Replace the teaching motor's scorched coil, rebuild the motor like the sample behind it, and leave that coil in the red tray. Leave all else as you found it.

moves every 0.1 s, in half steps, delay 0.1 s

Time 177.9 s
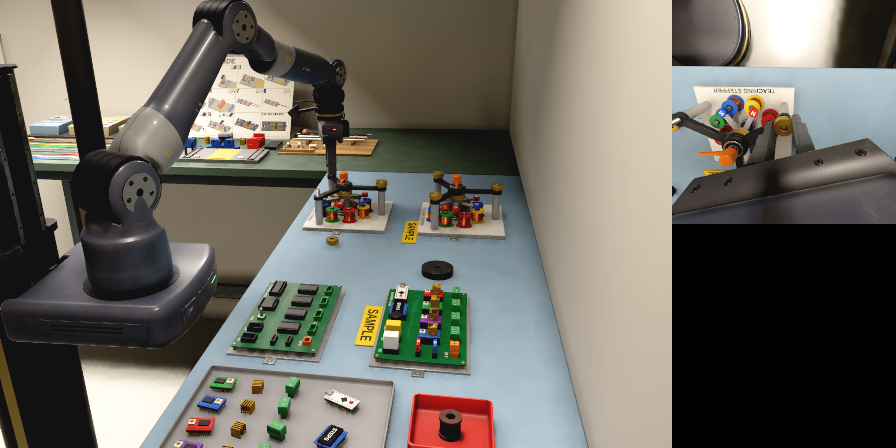C522 R492616624500600500511500599025e446524560

R499500496500620500500
R497500497500618500500
R497500497500618500500
R497500497500618500500
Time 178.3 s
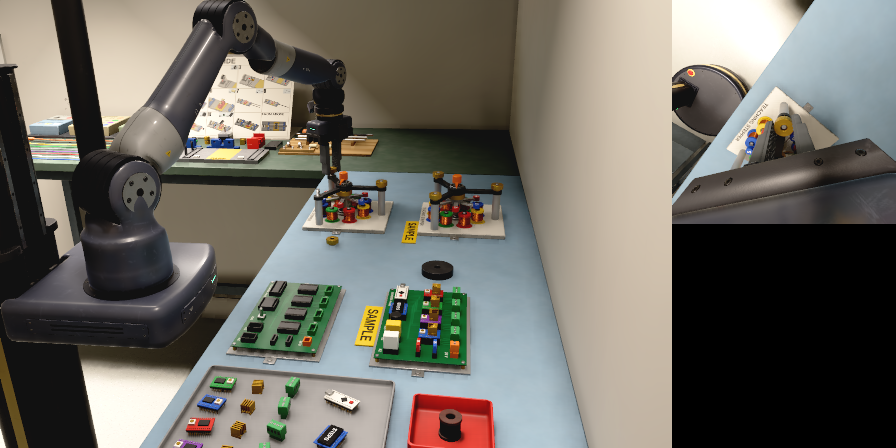C522 R492616624500600500585500553025e446524560

R497500497502616499500
R497500497502618499500
R497500497500616500500
R497500497500616500500
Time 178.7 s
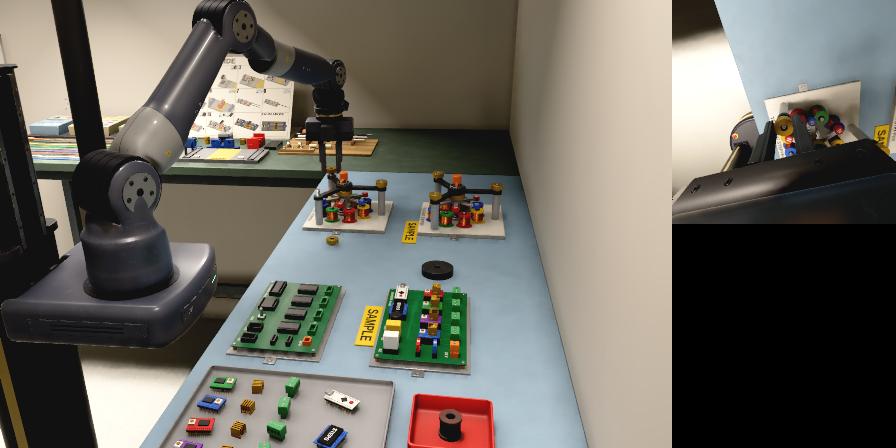C522 R492616624500600500595500468025e446524560

R497500497500618500500
R497500497500620500500
R497500497500616500500
R495500497500616500500
